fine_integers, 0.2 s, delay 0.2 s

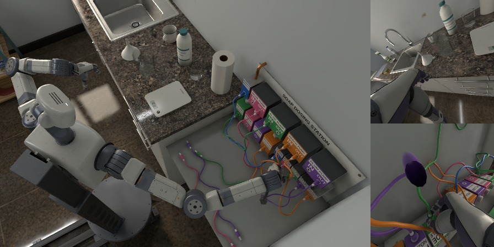R 414 -863 107, 41 -74 -54, 42 68 -60, 1, tips 15 36 124, 16 60 126, 7 45 63, -10 43 56, -22 42 51. L 402 198 272, 0 0 -100, -100 0 0, 96, tips 15 12 123, 21 -106 124, 4 -106 125, -13 -107 122, -28 -104 102. Base. Camera -152 -688 1375, 42 26 -87, 47 -88 -4
41367,-86269,10705,3069,23193,-10277,148,1454,3590,12411,1604,6023,12625,687,4454,6277,-1045,4263,5595,-2208,4205,5073,40185,19835,27162,22224,-22196,-8,9600,1510,1200,12309,2107,-10567,12423,400,-10621,12530,-1252,-10689,12155,-2813,-10439,10221,0,0,0

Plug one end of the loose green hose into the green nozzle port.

41945,-86737,10758,3002,23302,-10280,0,1773,6117,11389,2053,3247,11422,684,4460,6276,-1064,4282,5583,-2167,4212,5075,40184,19849,27159,22221,-22197,-6,9600,1510,1197,12309,2107,-10566,12423,400,-10620,12530,-1252,-10689,12155,-2813,-10439,10221,0,-1,-1
